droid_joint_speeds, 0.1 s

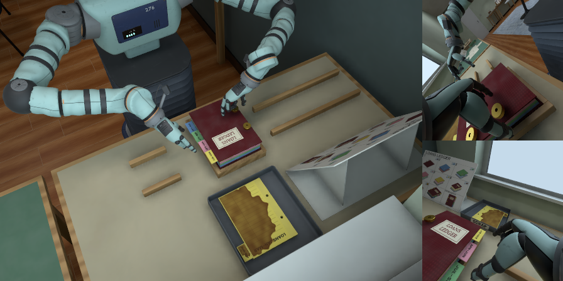R joints 93 59 -86 116 59 -55 124, 533 -39 906, 0 50 -87, 100 0 0, 51, tips 13 -4 105, 12 82 106, 5 37 62. L joints 57 62 -42 108 120 -79 -14, 473 154 876, -1 -1 -100, -9 100 -1, 46, tips 13 1 105, 13 -79 106, 5 -36 62. Torso joints 187. Base. Camera 1136 -219 1809, -52 22 -83, 46 89 -5

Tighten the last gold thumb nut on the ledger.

[0.00, 0.00, 0.00, 0.00, 0.00, 0.00, 0.00, 0.37, 0.000, 0.000, 0.000, 0.000, 0.000, 0.000, 0.000, 0.000, 0.000, 0.00, 0.04, 0.01, -0.05, 0.04, -0.04, -0.06, 0.43, 0.000, 0.000, 0.000, 0.000, 0.000, 0.000, 0.000, 0.000, 0.000, 0.000, 0.000, 0.000, 0.00]
